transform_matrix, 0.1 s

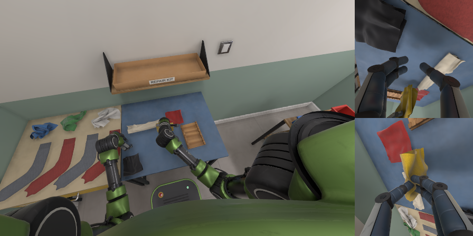R 517 -26 930, 44 0 -90, -89 15 -44, 0, tips 0 -8 145, 12 2 146, -12 3 147. L 464 229 891, 8 -24 -97, 94 34 0, 24, tips 0 21 146, 12 -20 146, -12 -20 146. Base. Camera 99 -15 1690, 51 -12 -85, -23 -97 0
right matrix: -0.137 -0.886 0.444 0.517 -0.988 0.155 0.004 -0.026 -0.072 -0.438 -0.896 0.930; gripper: 0.000; thumb: 0.000 -0.008 0.145; index: 0.012 0.002 0.146; middle: -0.012 0.003 0.147
left matrix: -0.328 0.941 0.081 0.464 0.911 0.337 -0.238 0.229 -0.252 -0.005 -0.968 0.891; gripper: 0.024; thumb: 0.000 0.021 0.146; index: 0.012 -0.020 0.146; middle: -0.012 -0.020 0.146
base: 0.000 0.000 0.000

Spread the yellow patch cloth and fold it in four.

right matrix: -0.066 -0.879 0.473 0.520 -0.997 0.073 -0.004 -0.027 -0.031 -0.472 -0.881 0.931; thumb: 0.000 0.019 0.128; index: 0.012 -0.020 0.134; middle: -0.012 -0.020 0.134
left matrix: -0.328 0.941 0.081 0.464 0.911 0.337 -0.239 0.229 -0.252 -0.005 -0.968 0.891; thumb: 0.000 0.022 0.146
